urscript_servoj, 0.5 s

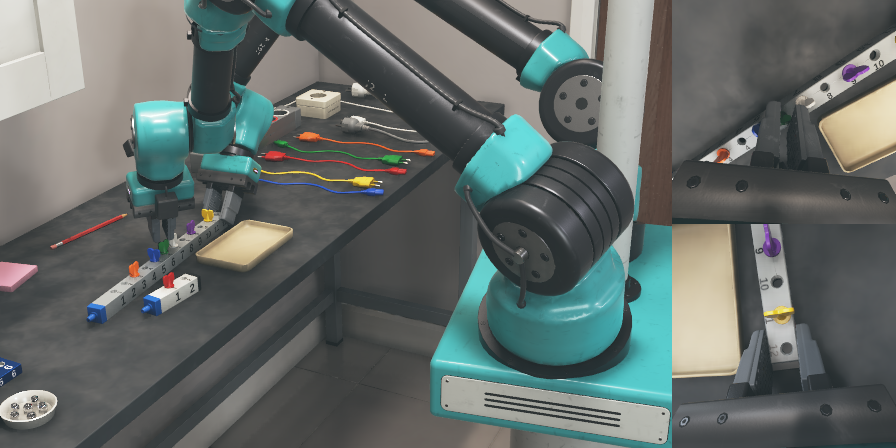R joints 10 53 90 29 41 62, 638 -233 24, 5 62 -78, 100 -9 0, 25. L joints -24 58 100 -39 17 9, 660 -67 66, 20 -23 -95, -76 -65 -1, 11. Camera -85 1251 714, 30 -87 -40, -95 -31 -3
servoj([0.1681, 0.9275, 1.5668, 0.5139, 0.7160, 1.0813]) # right
rq_move(188) # right
servoj([-0.4251, 1.0188, 1.7434, -0.6746, 0.3045, 0.1651]) # left
rq_move(225) # left

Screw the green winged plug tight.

servoj([0.1701, 0.9307, 1.5645, 0.5203, 0.7189, 1.0755]) # right
rq_move(255) # right
servoj([-0.4089, 1.0127, 1.8294, -1.2346, 0.3352, 1.1349]) # left
